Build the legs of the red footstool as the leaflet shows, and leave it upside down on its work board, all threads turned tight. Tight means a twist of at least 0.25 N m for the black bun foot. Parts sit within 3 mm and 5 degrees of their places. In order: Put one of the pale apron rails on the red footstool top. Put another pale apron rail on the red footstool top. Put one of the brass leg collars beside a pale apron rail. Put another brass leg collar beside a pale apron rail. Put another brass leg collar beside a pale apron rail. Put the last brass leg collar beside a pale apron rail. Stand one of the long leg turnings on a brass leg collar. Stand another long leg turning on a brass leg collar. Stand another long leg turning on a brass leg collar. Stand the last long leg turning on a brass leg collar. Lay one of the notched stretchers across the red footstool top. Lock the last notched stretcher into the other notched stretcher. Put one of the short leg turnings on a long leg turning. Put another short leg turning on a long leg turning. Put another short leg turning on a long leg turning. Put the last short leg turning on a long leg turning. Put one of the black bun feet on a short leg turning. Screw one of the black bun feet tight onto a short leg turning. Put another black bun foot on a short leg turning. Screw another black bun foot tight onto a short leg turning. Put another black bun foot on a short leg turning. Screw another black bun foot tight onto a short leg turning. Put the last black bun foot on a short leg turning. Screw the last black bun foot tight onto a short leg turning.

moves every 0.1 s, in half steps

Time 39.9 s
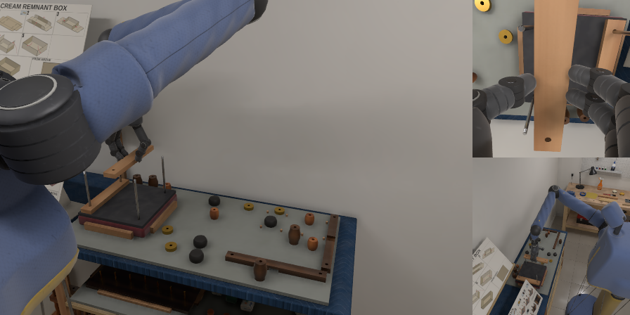C525 R413632543500600500405500531036t500471676i515529677m485529677e502509495

hold
R512502505
R530508513500500497500
R545512522499500496500
R552516524498500494500
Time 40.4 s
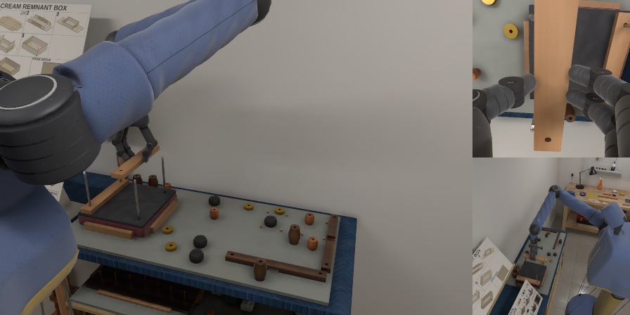C525 R419634546502600500405502531036t500471676i515529677m485529677e504510494

R543518519
R523518512500500497500e503508500
R508510503e497504503
R499500498
hold
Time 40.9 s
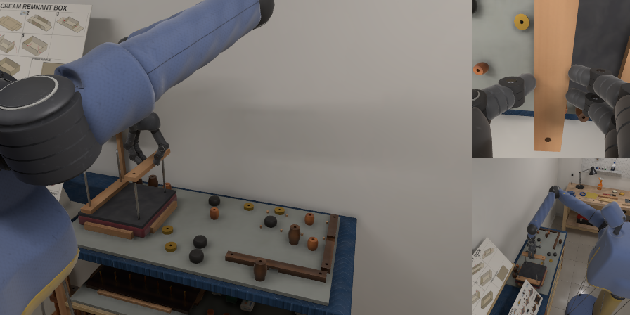C525 R426638549504600499405504531036t500471676i515529677m485529677e505512493

hold
hold
R499502498
R497504500
R496506498
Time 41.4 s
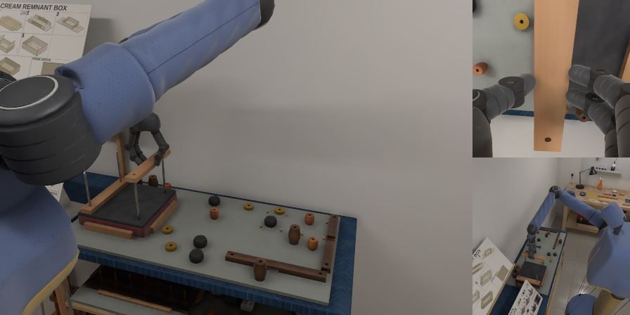C525 R427639550504600499405504531036t500471676i515529677m485529677e505512493

R496506498
R496506498
R496506498
R496506498
R496506498
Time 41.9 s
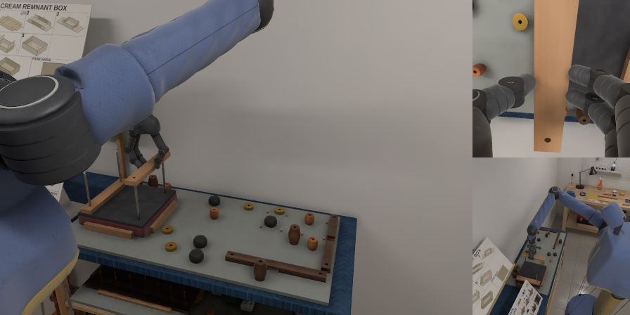C525 R426642549504600499405504531036t500471676i515529677m485529677e505514494

R496504498
R497504500
R497502500
hold
hold
